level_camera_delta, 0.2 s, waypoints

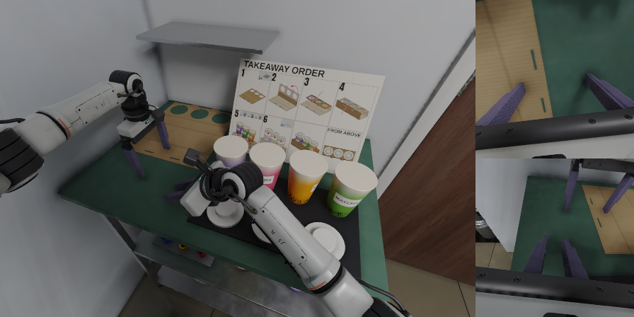R -171 460 355, -69 61 38, 47 0 88, 30. L -278 495 521, 0 100 0, -34 0 -94, 128. Base. Head 14 44. Camera 509, 0 69 73, 100 0 0

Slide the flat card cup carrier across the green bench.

R500500500500499500500 L480502449498501500500 B500500501 E499500
